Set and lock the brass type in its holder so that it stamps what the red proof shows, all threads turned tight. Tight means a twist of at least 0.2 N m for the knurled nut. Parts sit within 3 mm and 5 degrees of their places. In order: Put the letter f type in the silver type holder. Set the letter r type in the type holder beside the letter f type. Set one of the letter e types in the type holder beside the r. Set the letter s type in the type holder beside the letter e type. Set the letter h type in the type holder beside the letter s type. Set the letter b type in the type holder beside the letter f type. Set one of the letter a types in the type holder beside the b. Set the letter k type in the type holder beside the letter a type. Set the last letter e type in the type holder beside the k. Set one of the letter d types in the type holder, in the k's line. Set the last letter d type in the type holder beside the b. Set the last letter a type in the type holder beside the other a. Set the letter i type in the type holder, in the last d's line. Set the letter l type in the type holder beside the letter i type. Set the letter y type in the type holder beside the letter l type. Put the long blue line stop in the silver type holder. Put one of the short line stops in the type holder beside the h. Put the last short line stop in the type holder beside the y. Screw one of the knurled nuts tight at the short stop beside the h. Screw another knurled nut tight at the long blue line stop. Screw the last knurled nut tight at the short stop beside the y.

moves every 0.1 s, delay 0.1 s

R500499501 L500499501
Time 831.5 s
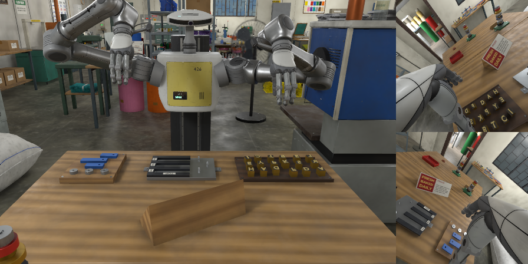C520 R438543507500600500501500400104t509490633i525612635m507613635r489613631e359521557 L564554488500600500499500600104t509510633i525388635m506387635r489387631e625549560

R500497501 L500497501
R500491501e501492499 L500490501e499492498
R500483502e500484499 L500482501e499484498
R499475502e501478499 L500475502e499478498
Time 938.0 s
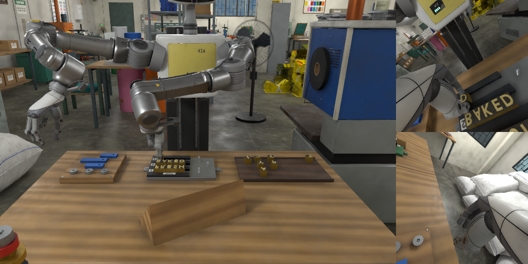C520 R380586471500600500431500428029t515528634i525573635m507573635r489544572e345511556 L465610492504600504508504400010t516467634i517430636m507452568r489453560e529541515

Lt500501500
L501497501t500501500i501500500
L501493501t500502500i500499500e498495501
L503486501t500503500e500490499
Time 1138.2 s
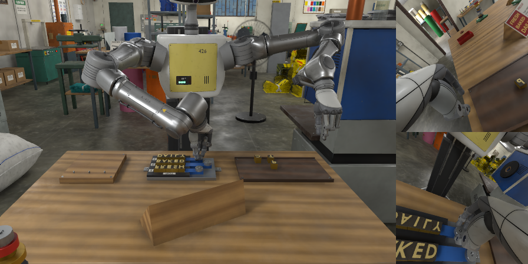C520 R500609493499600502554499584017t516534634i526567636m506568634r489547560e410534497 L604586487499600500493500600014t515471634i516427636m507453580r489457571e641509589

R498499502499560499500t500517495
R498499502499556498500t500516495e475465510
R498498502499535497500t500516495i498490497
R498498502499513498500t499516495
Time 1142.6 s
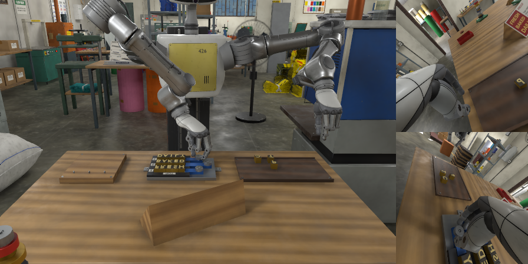C520 R500609493501600499579498439022t515532634i525570635m507569635r489544571e425491501 L604586487499600500493500600014t515471634i516427636m507453580r489457571e641509589

R499500501500502500500t500498500i500497500
R499500501500512500500t499500500i500501500m500499500
R499500501500525500500t501507498i500498499m499495499r500500499e505512494
R500499501500541500500t501514496i499495498m499492497r500500497e518517492
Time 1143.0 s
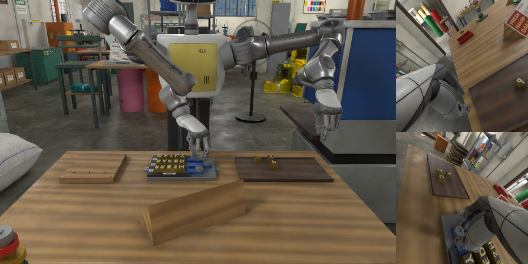C520 R500609493501600499567499426021t516532634i525570635m507569635r489543571e426493500 L604586487500600500493500600014t515471634i516427636m507453580r489457571e641509589

R500499501500553500500t501518495i499492498m499491497r500500497
R501499501499559500500t501517495r500500497e542523492
R501499500499560500500t501516495r500500497
R501499500499560501500t501517495i499493498r500500497
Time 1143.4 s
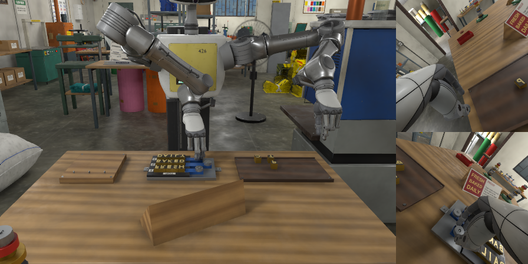C520 R500609493500600499481499402018t516534634i525568635m506567635r489544566e440502497 L604586487500600500493500600014t515471634i516427636m507453580r489457571e641509589

R500499500500560501500t501517495r500500497
R500499499500560500500t501517495r500501497e530526499
R500499499500560500500t501517495r500501497
R500499499500560501500t501517494r500501497
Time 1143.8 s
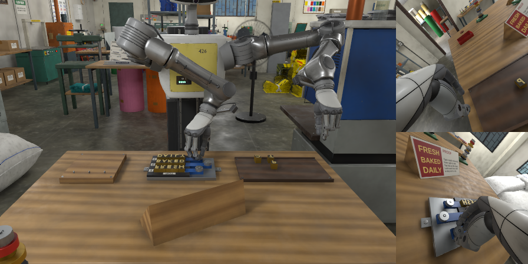C520 R500609494499600499418499443018t516534634i526568635m506567635r489544563e452513496 L604586487500600500493500600014t515471634i516427636m507453580r489457571e641509589

R499499498500560501500t501517494r500501498e510524499
R499499498499561500500t501517495r500501499e504518499
R498499498499561500500t500517495r500502499
R498499498500560500500t500516495
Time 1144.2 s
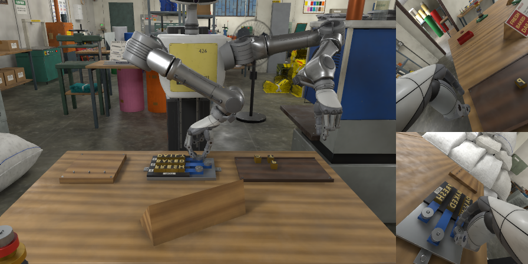C520 R500609493498600500404498527017t516534634i526568635m506567635r489546561e453522495 L604586487500600499493500600014t515471634i516427636m507453580r489457571e641509589

R497499498500560499500t500516495
R497499499499561499500t500517495e468519496 Le500501499
R497499499500561500500t500516495
R496499499500561499500t500517495
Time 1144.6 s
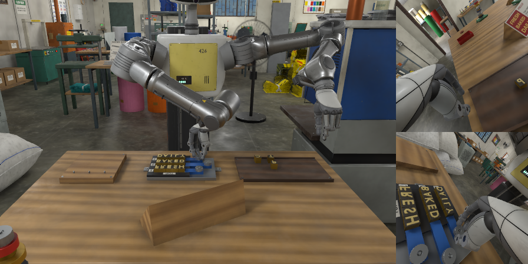C520 R500609493499600501459498591018t516534634i526568635m506567635r489547560e440531494 L604586487499600500493500600014t515471634i516427636m507453580r489457571e641509589

R496499499500560499500t500517495e445516502
R496499500500560499500t500516495
R496499501500561499500t500516495
R496499501500561499500t500516495
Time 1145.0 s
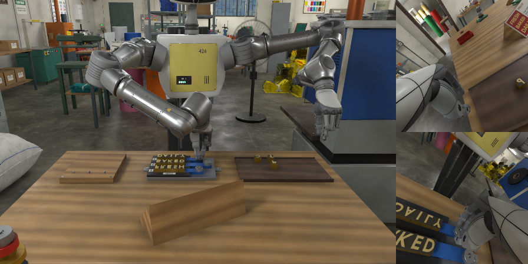C520 R500609493500600501544499590017t516534634i526568635m506567635r489547560e416534495 L604586487499600500493500600014t515471634i516427636m507453580r489457571e641509589

R497499501500561499500t500516495
R497499501500561499500t499516495m501492497
R497499502500557498500t499516495
R498498502500536498500t499516495
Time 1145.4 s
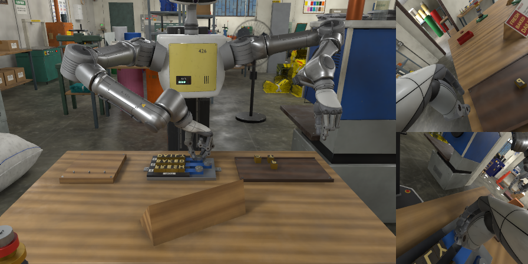C520 R500609493501600501598499519018t516535634i526569635m507568635r489547560e399526500 L604586487499600500493500600014t515471634i516427636m507453580r489457571e641509589

R498498502500514498500t499516495
Rt499515495
Rt499515495
Rt499512496i499494498m500493497
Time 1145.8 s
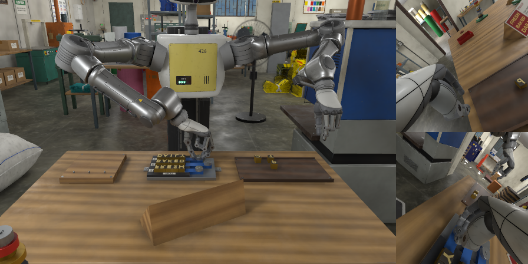C520 R500609493502600501599498513018t516534634i526569635m507568636r489547560e398523501 L604586487499600500493500600014t515471634i516427636m507453580r489457571e641509589

Rt500504499i500498499m500498499
R498499501499496500500t500499500i500501500m500501500
R498498501499476501500
R499497501500454501500t500499500i500501500
R499497500501443500500t500499500m500500499
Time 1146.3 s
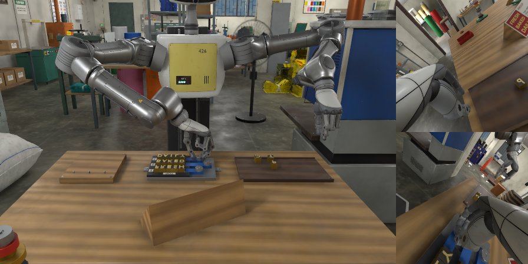C520 R499609493501600500593499536021t516533634i526570635m507570636r489547560e401530499 L604586487500600499493500600014t515471634i516427636m507453580r489457571e641509589

R500498500501441500500t499497500i500503500m500502499
R500499500500440500500t499497500m500503499
R500499500499440500500i500501500
R500499500499441501500t500498500m500502500r500498504e562492492
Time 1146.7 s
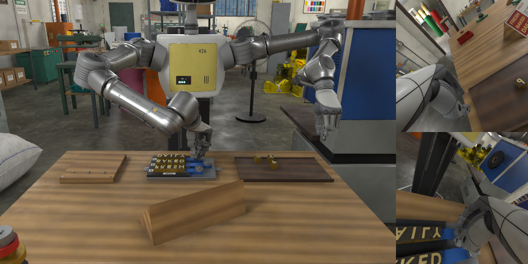C520 R499608493502600502522498597027t515530634i526573635m507573635r489547560e421536495 L604586487500600500493500600014t515471634i516427636m507453580r489457571e641509589

R500499500499441501500t500498500r500499505
R500499500499440501500i500501500r500499506
R500500500498440502500r500499506
R500499500498441502500r500499505
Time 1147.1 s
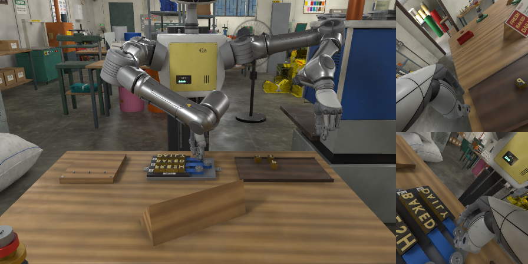C520 R500608493501600503449498586029t515528634i526573635m507574635r489545566e443530494 L604586487500600500493500600014t515471634i516427636m507453580r489457571e641509589

R499499501498440501500r500498504
R499499501498440501500r500499502
R499499500498441501500
R499499500498441500500
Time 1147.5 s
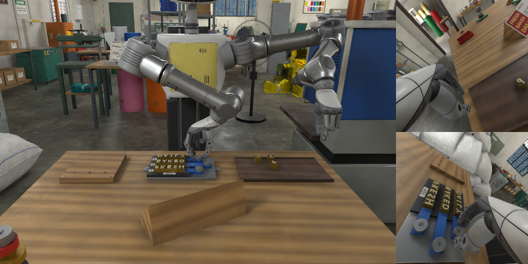C520 R500608493499600501401499516029t515528634i526574635m507574635r489543571e453521495 L604586487500600500493500600014t515471634i516427636m507453580r489457571e641509589

R499498500499440500500
R498498501499440500500e498469504
R498499502499441500500
R498499501499441500500
